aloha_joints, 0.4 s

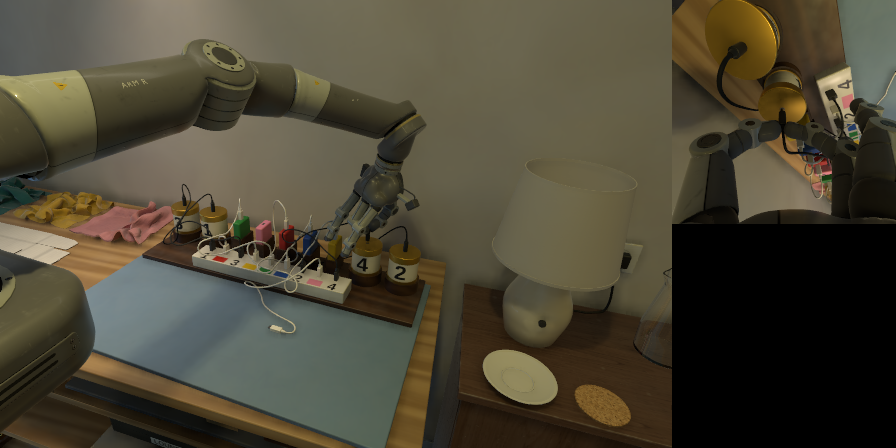R joints 1 82 -56 45 -79 -90 13, 796 -193 165, 12 21 -97, -88 48 0, 3, tips 0 -16 158, 30 95 176, 0 10 161, -30 95 176. Torso joints 976. Base. Camera -74 -423 627, 84 30 -45, 36 -93 4
[0.016, 1.438, -0.982, 0.788, -1.383, -1.577, 0.221, 0.02, 0.000, -0.016, 0.158, 0.030, 0.095, 0.176, 0.000, 0.010, 0.161, -0.030, 0.095, 0.176, 0.976, 0.000, 0.000, 0.000]

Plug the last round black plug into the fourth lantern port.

[0.022, 1.447, -0.981, 0.777, -1.383, -1.575, 0.223, 0.00, 0.000, -0.008, 0.154, 0.030, 0.095, 0.176, 0.000, -0.003, 0.153, -0.030, 0.095, 0.175, 0.976, 0.000, 0.000, 0.000]
